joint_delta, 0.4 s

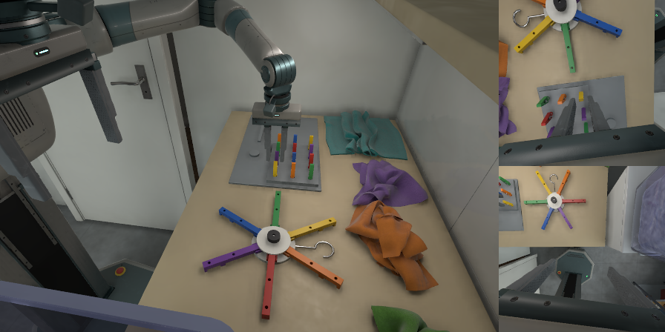R joints 124 25 -96 123 -59 81 -85, 412 -53 358, 0 0 -100, 0 -100 0, 128. L joints 101 55 -117 100 93 -71 -38, 599 385 95, 0 0 -100, -99 -17 0, 30. Torso joints 765. Base. Camera 753 -278 592, -27 74 -62, 95 32 -3

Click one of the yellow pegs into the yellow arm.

L477493498489489519495500 B500500500
